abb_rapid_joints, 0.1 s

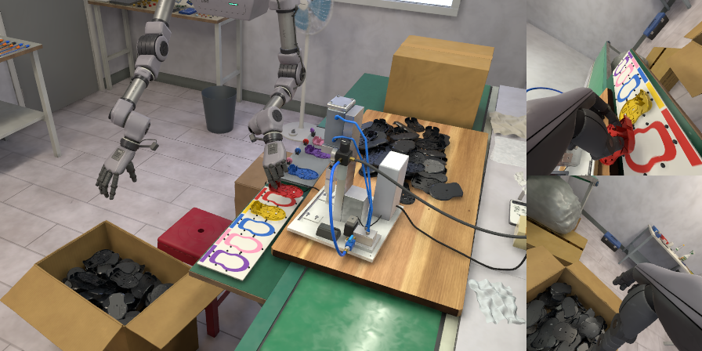R joints 42 -10 24 147 34 -150, 641 -77 51, -1 -11 -99, 100 -9 0, 96, tips 15 -12 123, 26 105 124, 5 106 125, -16 106 122, -40 102 103. L joints -11 8 89 -32 -43 27, 417 403 83, 2 37 -93, -97 -22 -11, 3, tips 14 -33 124, 21 -58 126, 5 -44 64, -12 -41 57, -27 -39 52. Torso joints 580. Base. Camera 1657 929 963, -77 -36 -53, -44 90 2
T_ROB_R: MoveAbsJ [42.1,-9.7,23.8,146.9,33.8,-150.2], vmax, fine, tool0;
T_ROB_R: g_MoveTo 96.0;
T_ROB_R: Set_thumb [15.0,-12.0,123.1];
T_ROB_R: Set_index [25.9,105.4,124.4];
T_ROB_R: Set_middle [5.0,106.3,125.3];
T_ROB_R: Set_ring [-16.1,106.2,121.7];
T_ROB_R: Set_little [-39.7,102.0,103.2];
T_ROB_L: MoveAbsJ [-11.2,7.5,89.3,-31.5,-43.4,27.5], vmax, fine, tool0;
T_ROB_L: g_MoveTo 3.4;
T_ROB_L: Set_thumb [13.9,-32.5,124.0];
T_ROB_L: Set_index [21.4,-57.9,125.7];
T_ROB_L: Set_middle [5.0,-44.0,63.9];
T_ROB_L: Set_ring [-11.6,-41.1,56.7];
T_ROB_L: Set_little [-27.4,-38.6,52.4];
Set_torso [580.0];
Set_base [0.0,0.0,0.0];

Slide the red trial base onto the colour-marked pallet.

T_ROB_R: MoveAbsJ [42.3,-9.7,23.4,146.8,33.6,-149.9], vmax, fine, tool0;
T_ROB_L: MoveAbsJ [-11.9,3.6,87.2,-38.1,-42.0,31.4], vmax, fine, tool0;
T_ROB_L: g_MoveTo 0.0;
T_ROB_L: Set_thumb [15.9,-43.1,120.5];
T_ROB_L: Set_index [20.4,-47.2,121.7];
T_ROB_L: Set_middle [5.0,-45.0,63.0];
T_ROB_L: Set_ring [-11.6,-42.6,55.9];
T_ROB_L: Set_little [-27.2,-38.7,52.3];
Set_base [-0.1,0.0,0.0];
